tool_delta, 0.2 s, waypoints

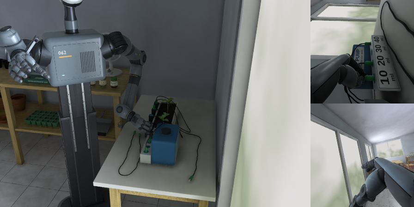R -409 362 991, 76 47 -45, -25 -44 -87, 96, tips 17 -13 122, 29 106 123, 6 107 125, -18 107 121. L -18 905 1514, 82 57 2, -24 31 92, 0, tips 13 -45 122, 24 -54 126, 6 -44 71, -13 -41 62. Base. Camera 997, 0 43 90, 100 -1 0

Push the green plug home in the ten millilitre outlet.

R502499501500500500500 L509510506499501501500t507475488i497533482m500500497r500500496 B500500500
